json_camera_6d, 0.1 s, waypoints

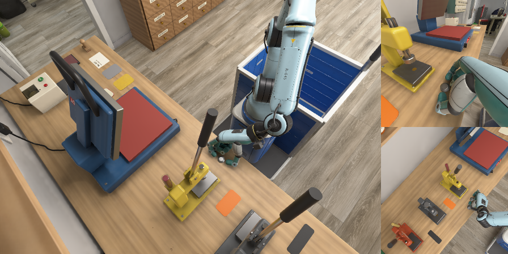R 116 129 868, -25 82 51, -84 -44 31, 24, tips 20 26 128, 20 85 129, 7 52 88, -12 47 79, -25 46 71. Camera 1691, -7 -47 -88
{"arm": {"position": [0.116, 0.129, 0.868], "rotation": [-0.480, 0.353, -0.803, -0.841, -0.444, 0.308], "gripper": 0.024, "thumb": [0.020, 0.026, 0.128], "index": [0.020, 0.085, 0.129], "middle": [0.007, 0.052, 0.088], "ring": [-0.012, 0.047, 0.079], "little": [-0.025, 0.046, 0.071]}}

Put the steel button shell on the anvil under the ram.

{"arm": {"position": [0.116, 0.131, 0.868], "rotation": [-0.479, 0.352, -0.804, -0.841, -0.445, 0.307], "gripper": 0.019, "thumb": [0.020, 0.031, 0.128], "index": [0.020, 0.081, 0.130], "middle": [0.007, 0.052, 0.089], "ring": [-0.012, 0.047, 0.079], "little": [-0.025, 0.046, 0.070]}}
